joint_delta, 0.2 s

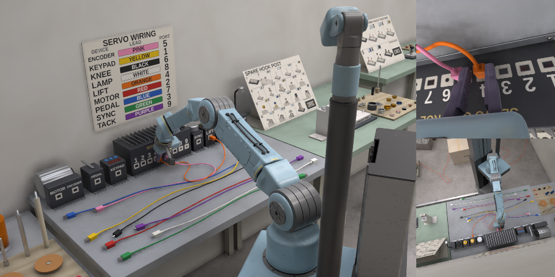R joints 37 63 8 58 -17 39 -13, 700 -411 853, 39 -20 -90, 45 89 0, 21. Torso joints 501. Base. Camera -150 1066 1705, 36 -84 -41, -93 -38 -3

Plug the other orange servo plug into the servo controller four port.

R501498500504501497501510 B500500500
